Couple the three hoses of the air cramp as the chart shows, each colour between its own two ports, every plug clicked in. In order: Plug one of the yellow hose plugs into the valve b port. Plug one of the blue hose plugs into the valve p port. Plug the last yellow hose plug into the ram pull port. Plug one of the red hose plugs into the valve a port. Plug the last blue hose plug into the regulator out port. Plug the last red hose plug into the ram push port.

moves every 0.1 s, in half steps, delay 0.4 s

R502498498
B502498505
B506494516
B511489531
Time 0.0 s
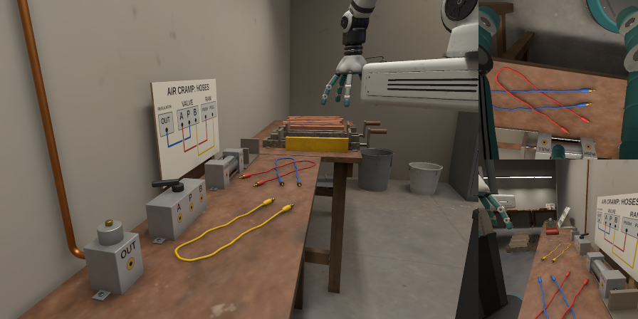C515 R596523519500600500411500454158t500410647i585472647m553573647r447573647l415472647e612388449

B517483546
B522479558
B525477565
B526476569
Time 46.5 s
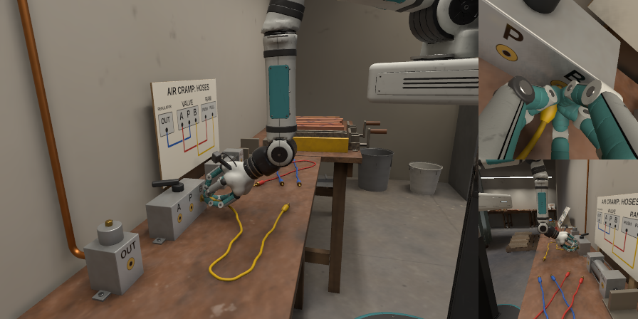C515 R475579452420555525545526586006t500494642i506501642m501509642r493515642l489489641e533443437

R502498500t500507493i487501488m494486487r508484489l512509490
Rt500487502i510494502m508506501r497500501l494501502
R502498500t500480504i519491505m514514504r492507504l487499505
R502498500m513513506r491508505
Rm509509504r490507504l490500504
Ri507497502r496503502l494503502
Ri507497503r499500500l497504501
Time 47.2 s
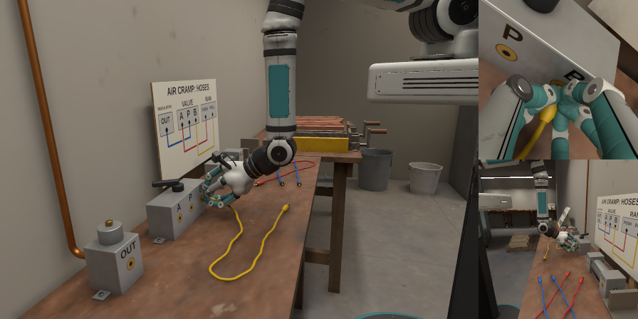C515 R475579452421556525545526585011t500488642i511498642m504510641r492516643l487488642e534443437

Ri508497502r502499499l499503500
Ri509497503
R504500500i510497503
R506502499i510497504
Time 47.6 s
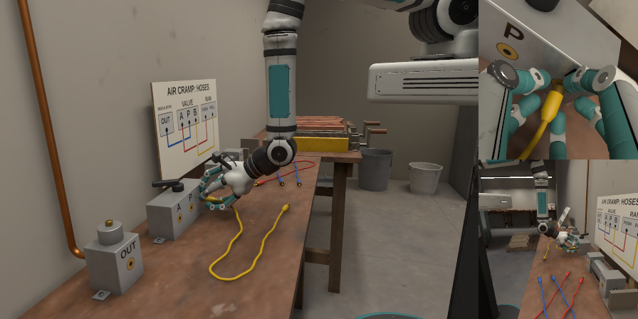C515 R475580452421556525545526585038t500473646i521494645m515521646r483523647l475490647e534443437

R508502499i509497503
R508502499i508497503
hold
hold
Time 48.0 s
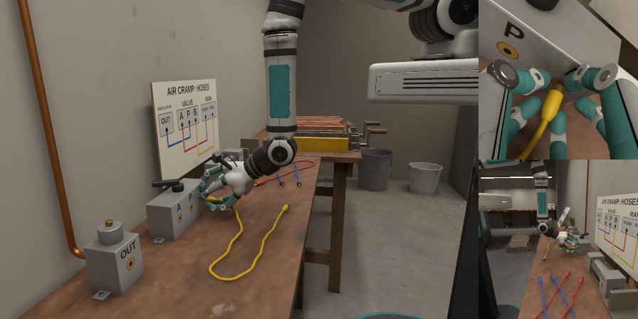C515 R476580452421556525545526585037t500473646i523493645m515521646r484522646l474492646e534443437

Rt500501500i500500501m499499500r501499500l501500500
Rt500504500i495502499m497496500r503496500l505501500
Rt500508500i491503499m495493500r505493500l508503500
Rt500510500i488504499m494491500r506491500l510503500
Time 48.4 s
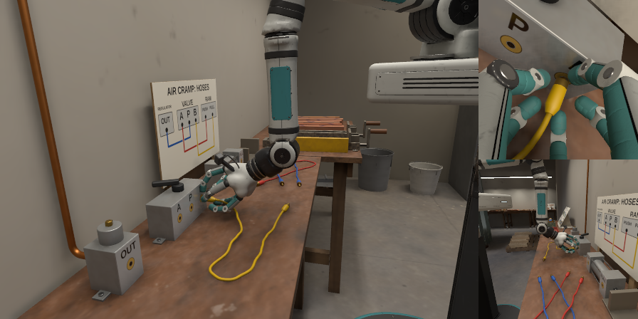C515 R477581452421556525545526585037t500473646i528491647m515521646r484522646l475492646e533444436

Rt500511500i488504500m493491500r507491500l511504500
Rt500505500i489504500m497495500r503496500l503501500
Rt500505500i495502499m497495499r500499499l499500499
Rt500506497i491503495m494492495r506490494l512504494
Rt500518488i476508482m485479482r517476481l529510481
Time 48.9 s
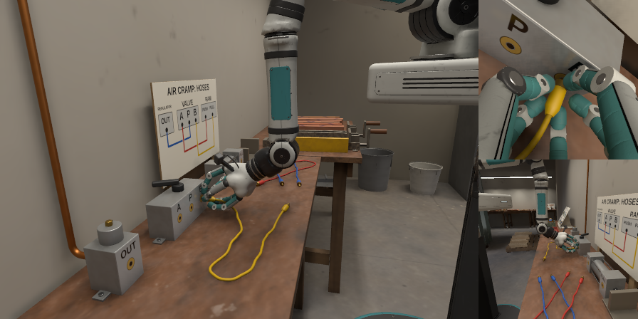C515 R477581452421556525545526585017t500484646i517494647m510513647r490514647l483494647e533444436

Rt500523483i469510475m481474475r521471474l535512474
Rt500523484i469510474m481474475r520471474l534512474
Rt500526481i465511468m478472469r521468468l537513468
Rt500529476i461512461m476468462r523465461l541515461
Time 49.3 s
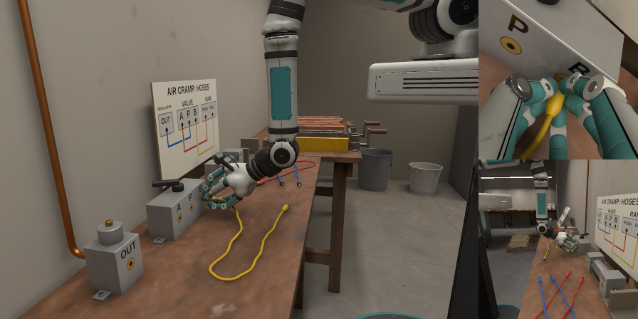C515 R477581452421556525545526585012t500486647i514496647m507510647r491513647l484494647e533444436

Rt500530475i460513459m475467460r524464459l542515458
Rr524463459
Rt500530475i459513458m475467459r524463458l542515457
hold
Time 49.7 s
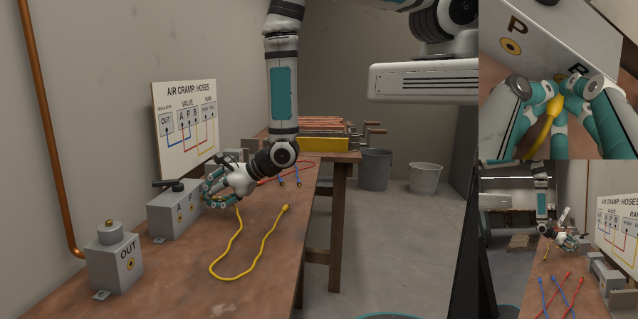C515 R477580452421555525545526585009t500488646i513496646m507509646r493512646l486495646e533444436

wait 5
R498500504r523462457l542516457
R493500505
R487500506
R483500508498500498500
R479500510498498496500
R476500513499496494500t500530475m476466459r525463458l543514457
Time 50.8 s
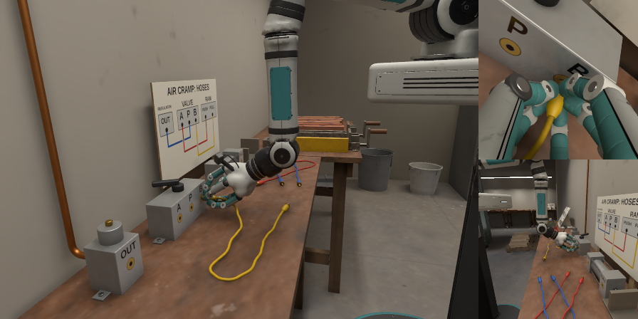C515 R477580452420555525545526586009t500488645i513496646m507509645r493512646l486495646e533444436

R476502515498492498500
R478504515499490506500
R478506513501496510500
R479508510503504512500i461512460l542518457
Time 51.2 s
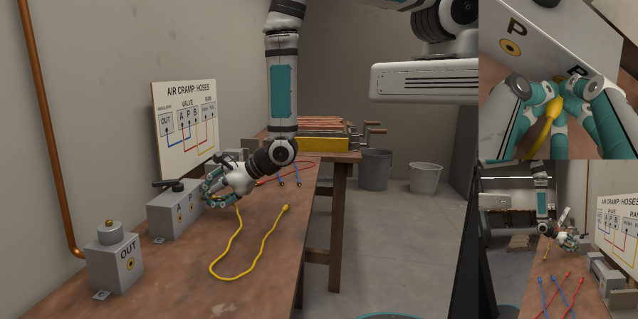C515 R476580452421557524544525586009t500488645i512497645m506509645r493512646l486495646e534443437

R477508507503512510500
R477506505501516506500
R477504505498516498500
R477500505495516491500
